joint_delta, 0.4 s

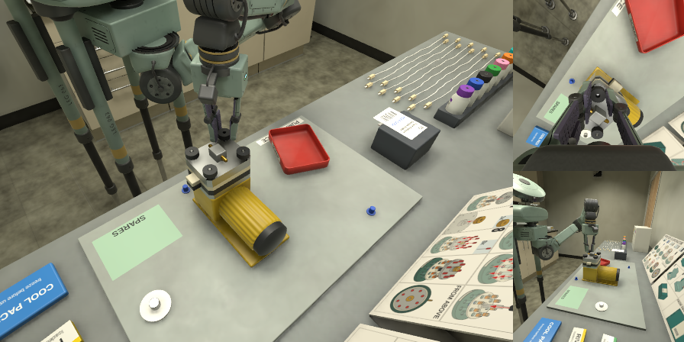R joints -46 119 58 108 51 106 -12, 563 -127 185, 0 0 -100, 91 42 0, 23. Torso joints 600. Base. Camera 879 -473 574, -38 56 -74, 81 58 2

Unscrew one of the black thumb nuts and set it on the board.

R492514469460481541527491 B500500500
